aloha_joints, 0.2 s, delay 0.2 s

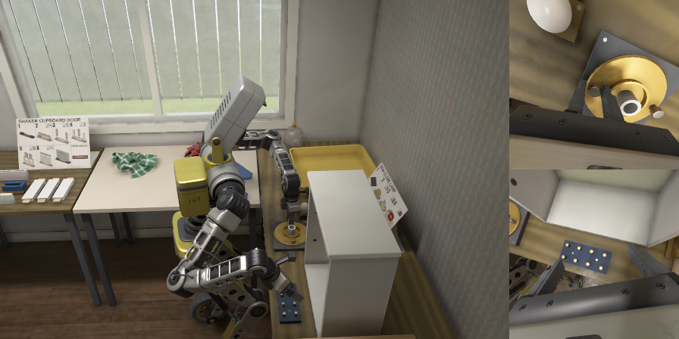R joints -50 23 81 138 -91 92 -31, 187 -437 161, 55 15 -82, 26 -97 0, 110. L joints 77 18 -98 108 -105 83 89, 341 10 43, -1 1 -100, -4 -100 -1, 26. Torso joints 349. Base. Camera -136 -1310 1231, 20 81 -55, 97 -24 -1
[1.342, 0.309, -1.709, 1.877, -1.838, 1.448, 1.557, 0.24, -0.866, 0.399, 1.408, 2.406, -1.587, 1.613, -0.542, 1.00, 0.349, 0.000, 0.000, 0.000]

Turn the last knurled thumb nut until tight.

[1.275, 0.313, -1.640, 1.880, -1.890, 1.510, 2.443, 0.24, -0.867, 0.399, 1.410, 2.407, -1.586, 1.613, -0.541, 1.00, 0.348, 0.000, 0.000, 0.000]
